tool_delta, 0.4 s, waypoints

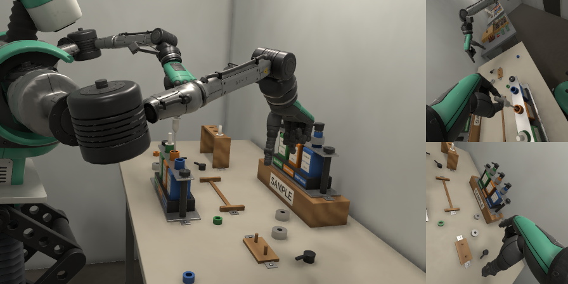R 161 254 848, 0 100 -1, 59 1 81, 71, tips 15 -12 123, 15 105 124, 6 43 75, -10 41 66, -21 39 59. L -88 234 1140, 4 100 -7, -53 8 85, 0, tips 15 -37 124, 16 -60 126, 7 -44 69, -10 -41 61, -22 -40 55. Base. Camera 1293, 2 27 96, 100 -6 0

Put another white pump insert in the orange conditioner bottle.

R501500500500500500501t500500500i500500500m500500500r500500499l500500500 L501506573496500500499t500495499i500504499m500500500r501501501l500500500 B500500500
